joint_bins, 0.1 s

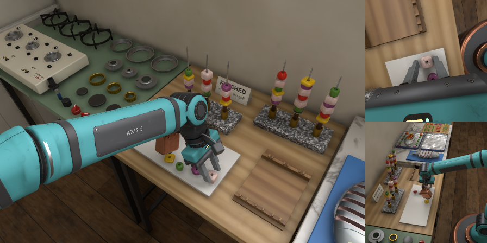R joints 10 -9 123 -23 66 -85, 521 -166 43, -4 -36 -93, -99 11 0, 38. Camera 120 -371 737, 55 41 -73, 54 -84 -6

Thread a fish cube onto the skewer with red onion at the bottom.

128 128 128 128 128 128 80
